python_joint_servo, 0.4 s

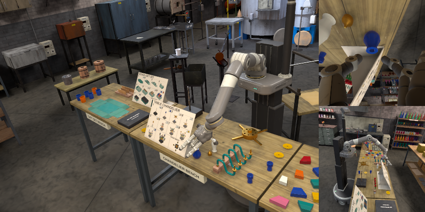R joints -26 64 -7 67 -48 67 13, 731 119 967, 13 -51 -85, 98 19 4, 49, tips 0 -37 176, 30 122 159, 0 35 178, -30 125 157. Torso joints 915. Base. Camera 1508 1206 1958, -40 -79 -46, -85 51 -14
arm.servo_j([-0.462, 1.124, -0.130, 1.176, -0.841, 1.173, 0.221])
arm.gripper.move(0.049)
arm.move_thumb(0.000, -0.037, 0.176)
arm.move_index(0.030, 0.122, 0.159)
arm.move_middle(0.000, 0.035, 0.178)
arm.move_ring(-0.030, 0.125, 0.157)
torso.move(0.915)
base.move(0.000, 0.000, 0.000)

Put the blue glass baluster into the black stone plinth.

arm.servo_j([-0.460, 1.141, -0.131, 1.166, -0.840, 1.165, 0.226])
arm.gripper.move(0.050)
arm.move_thumb(0.000, -0.038, 0.176)
arm.move_index(0.030, 0.125, 0.157)
arm.move_middle(0.000, 0.036, 0.178)
arm.move_ring(-0.030, 0.126, 0.156)
